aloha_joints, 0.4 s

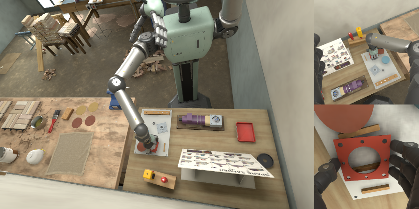R joints 93 38 -118 71 -66 11 -35, 607 -334 27, -2 0 -100, -94 34 1, 72, tips 0 -49 145, 23 41 147, 0 41 147, -23 41 147. L joints 163 -1 -82 80 -78 25 -120, 388 -188 707, 69 -38 -61, -58 -80 -15, 126, tips 0 76 145, 23 -74 147, 0 -74 147, -23 -74 147. Torso joints 794. Base. Camera 901 -93 1087, -50 -15 -85, 5 98 -21
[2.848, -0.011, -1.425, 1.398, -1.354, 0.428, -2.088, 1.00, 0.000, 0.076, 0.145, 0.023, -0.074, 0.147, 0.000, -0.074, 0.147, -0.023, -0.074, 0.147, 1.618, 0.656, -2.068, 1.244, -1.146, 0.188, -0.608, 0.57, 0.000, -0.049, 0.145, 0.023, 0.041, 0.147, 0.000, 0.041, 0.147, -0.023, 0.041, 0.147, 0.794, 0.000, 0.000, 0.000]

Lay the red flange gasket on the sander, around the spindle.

[2.847, -0.008, -1.425, 1.401, -1.354, 0.427, -2.088, 1.00, 0.000, 0.076, 0.145, 0.023, -0.074, 0.147, 0.000, -0.074, 0.147, -0.023, -0.074, 0.147, 1.696, 0.613, -2.043, 1.320, -1.216, 0.204, -0.524, 0.46, 0.000, -0.042, 0.145, 0.023, 0.037, 0.147, 0.000, 0.037, 0.147, -0.023, 0.038, 0.147, 0.794, 0.000, 0.000, 0.000]
